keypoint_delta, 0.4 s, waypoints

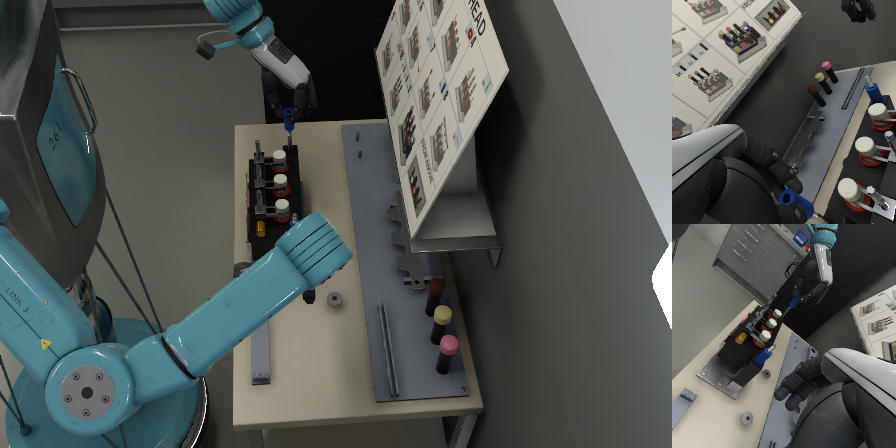R -19 852 613, 0 100 0, 10 0 100, 53, tips 15 12 124, 24 81 125, 6 81 125. L -68 863 966, 0 100 -4, -92 2 39, 9, tips 16 -34 124, 24 -56 125, 7 -60 125. Base. Camera 1075, 1 77 64, 100 -2 0

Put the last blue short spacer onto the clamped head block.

R500500500500500496500500505t500500500i500500500m500500500 L500504500508500496491500504t501490497i498505498m500504498 B500500500
